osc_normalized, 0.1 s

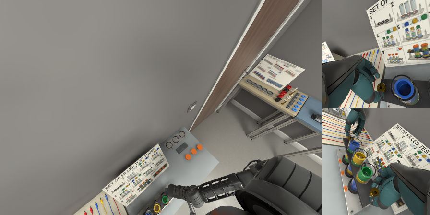R 116 -62 123, -1 0 -100, 73 68 0, 20, tips 15 29 124, 24 63 125, 6 63 125, -10 43 56. L 109 204 133, 0 0 -100, -81 -59 0, 35, tips 15 -22 124, 24 -72 125, 6 -72 125, -10 -40 66. Base. Camera 217 -43 1058, 45 -34 -83, -60 -80 0

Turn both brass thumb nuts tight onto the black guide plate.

[-0.001, 0.002, -0.019, 0.003, 0.003, 0.000, 0.90, 0.000, 0.000, 0.000, 0.000, 0.000, 0.000, 0.000, 0.000, 0.000, 0.000, 0.000, 0.000, 0.003, 0.002, -0.017, -0.001, 0.000, 0.093, 0.29, 0.000, 0.000, 0.000, 0.000, 0.000, 0.000, 0.000, 0.000, 0.000, 0.000, 0.000, 0.000, 0.000, 0.000, 0.000]
